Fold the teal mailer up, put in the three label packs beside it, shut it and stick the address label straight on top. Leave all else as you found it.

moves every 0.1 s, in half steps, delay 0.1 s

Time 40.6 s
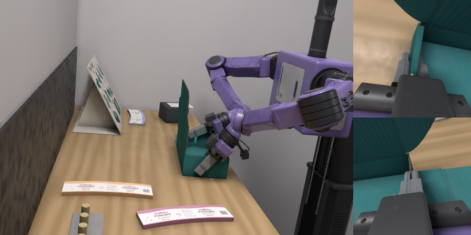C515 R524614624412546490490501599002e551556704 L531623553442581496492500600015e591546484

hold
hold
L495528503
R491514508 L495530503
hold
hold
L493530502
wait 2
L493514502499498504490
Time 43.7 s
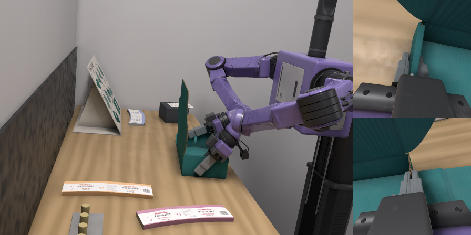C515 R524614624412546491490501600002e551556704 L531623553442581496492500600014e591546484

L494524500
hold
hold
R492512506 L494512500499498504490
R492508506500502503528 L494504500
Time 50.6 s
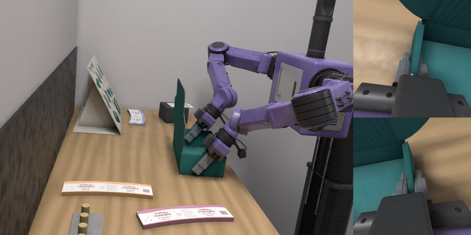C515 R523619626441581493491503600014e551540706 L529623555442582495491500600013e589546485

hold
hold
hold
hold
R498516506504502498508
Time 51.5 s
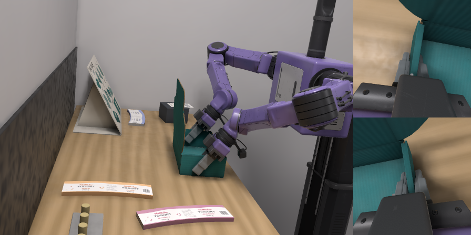C515 R523621625441581494491501600014e550540704 L529623554443582495491500600013e589546485

R496528505
R496526505
hold
hold
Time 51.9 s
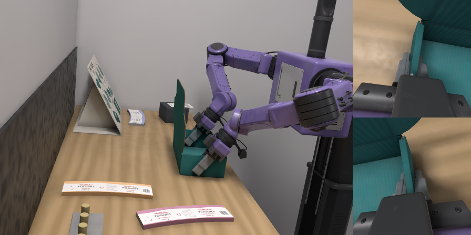C515 R523623625443582494491501600014e549541703 L529623554443582495491500600013e590546485

R487506502502502504518 L490496496499502504519
R482486500e502502504 L489484501
R487450500e506480511 L497454503
R500414503500500503500e516458522 L509418502500502500500
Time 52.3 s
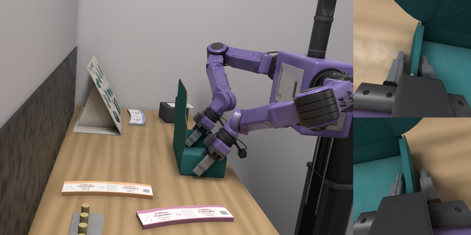C515 R523623625443582495491500600032e549541703 L529622553443582495491500600032e590546485

R518382516502494486500e536434544 L522388496502502486500
R531374532506484468540e554432560 L531378482501502469500
R530396557513466461540e578456591 L539390455498510456500
R526430583517448465526e595490604 L546408429496520449497
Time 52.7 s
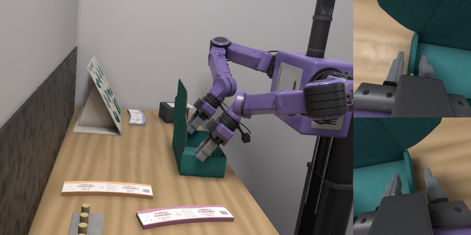C515 R524607627448585495489499599062e554533709 L531607553447585495492500600032e595539482

R516466607519434472500e612522612 L550430403496530449500
R506488619518426479500e618542602 L554446388495536451500
R485502624519424482500 L558456381494540452500
R461510628519426484500 L554462385493540457500
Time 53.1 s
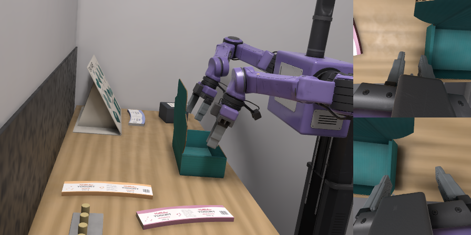C515 R527598642466593490457494590088e571533726 L538594539472596499506503600029e609535477

R433516627517428486500 L538474416495530469500
R416520625516432487500 L519488453
R404524620516438487500 L507498482499506492500
R396524617515442489500 L501500496
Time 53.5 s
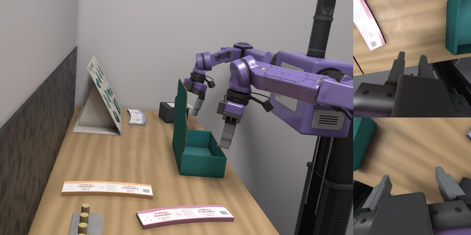C515 R518600662478597488424491565088e583539734 L546589524490599500524503597029e619537474

R393522611513444491500
R389522607513446491500e448498471
R386522605513448491500e438502462
R384524603514450493500
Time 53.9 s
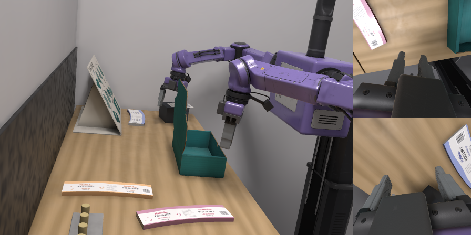C515 R501604681488599490407493536088e578538732 L546589524491600500525503597029e618537475

R384524603514450493500
R385524602514450493500
R393522593512454492500
R405518582511458494500
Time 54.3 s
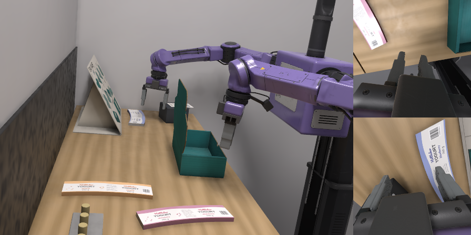C515 R482608698496600495400496508088e565539722 L546589524491600500525503597029e618537475

R420516568510464495500
R448510545507476498500
R473506522
hold
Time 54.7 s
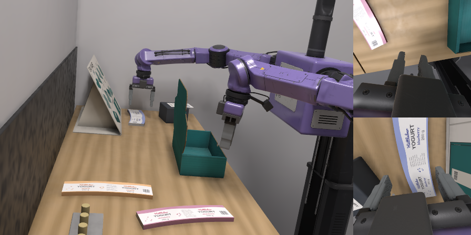C515 R469611710501600499401501486088e551544707 L546589524491600500525503597029e618537475

hold
hold
hold
hold
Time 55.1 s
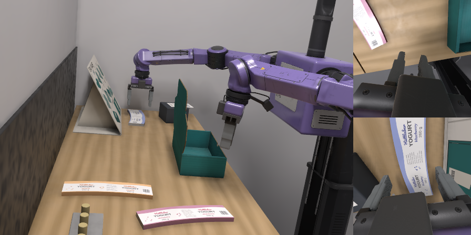C515 R468611711500600500401500485088e550544705 L546589524491600500525503597029e618537475

hold
R500500500 L501500498
L503500497
hold
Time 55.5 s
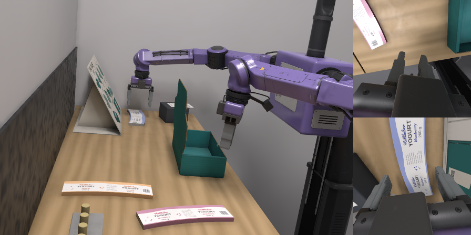C515 R468611711500600500401500485088e550544705 L546589524491600500525503597029e618537475

hold
L500500500
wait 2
R499500492500502500500
R500500476500504500500
R499520470500506500500
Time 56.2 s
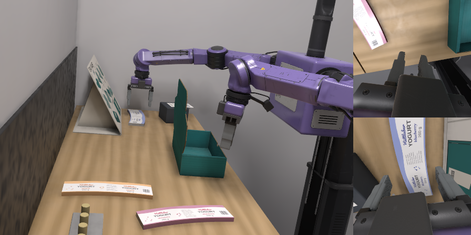C515 R467611711500600500401500485088e550544705 L546589524491600500525503597029e619537474

R500552479
R499576492
R498580499
R500564500
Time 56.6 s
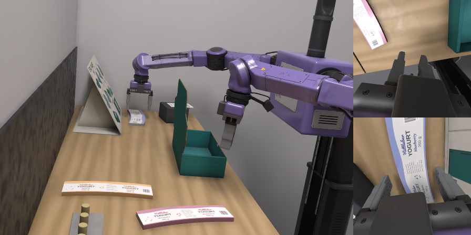C515 R467617707500600500401500488088e550546703 L546589523491600500525502597029e619537474

R500540500500500500497
R500520500
R501506498502500501497
R500502500
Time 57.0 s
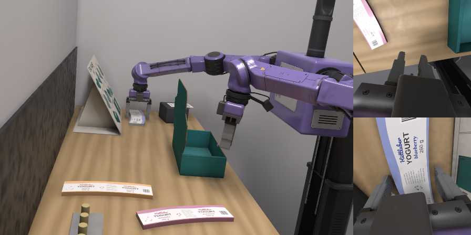C515 R467626707501600500401501488085e548551700 L546589524491600500525503597029e619537474

R500500500500500500497
hold
R500500500500500500497
hold
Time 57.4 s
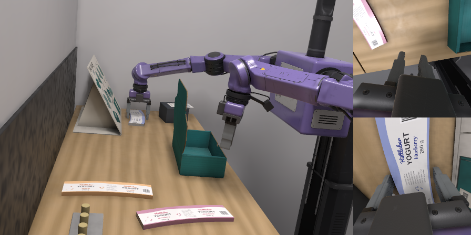C515 R467626707500600500401500488079e548551700 L546589524491600500525503597029e619537474

R500498500500500500497
hold
R500500500500500500497
hold
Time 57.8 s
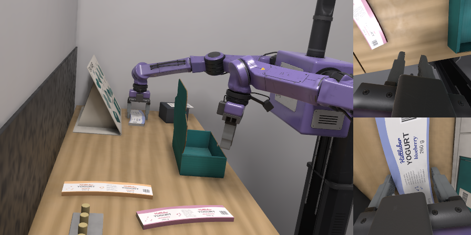C515 R467626707500600500401500488073e548551700 L546589524491600500525503597029e619537474

R500500500500500500497
hold
R500498500500500500497
hold
